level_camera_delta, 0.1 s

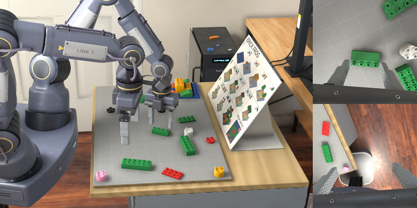R -64 743 1193, 0 100 0, -17 0 -99, 110. L 24 973 1600, 0 100 0, 93 0 -37, 61. Base. Camera 1031, 0 49 87, 100 -1 0

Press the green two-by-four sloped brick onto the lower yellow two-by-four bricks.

R500500500 L500500501 B500500500
